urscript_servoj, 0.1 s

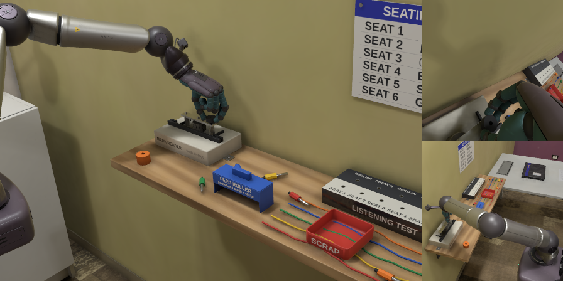R joints -43 57 -65 80 27 44 42, 667 -20 98, 0 0 -100, 60 -80 0, 20, tips 15 29 124, 23 63 125, 6 64 125, -10 41 64, -21 39 58. Torso joints 647. Base. Camera -115 -1101 701, 52 72 -45, 79 -61 -8
servoj([-0.7467, 0.9871, -1.1268, 1.3918, 0.4650, 0.7723, 0.7317])
rq_move(203)
set_thumb([0.015, 0.029, 0.124])
set_index([0.023, 0.063, 0.125])
set_middle([0.006, 0.064, 0.125])
set_ring([-0.010, 0.041, 0.064])
set_little([-0.021, 0.039, 0.058])
set_torso([0.647])
set_base([0.000, 0.000, 0.0000])

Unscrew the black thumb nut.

servoj([-0.7253, 0.9318, -1.0691, 1.4336, 0.4653, 0.6837, 0.5999])
rq_move(244)
set_thumb([0.016, 0.041, 0.121])
set_index([0.023, 0.059, 0.124])
set_middle([0.006, 0.057, 0.122])
set_ring([-0.010, 0.041, 0.061])
set_little([-0.020, 0.039, 0.056])
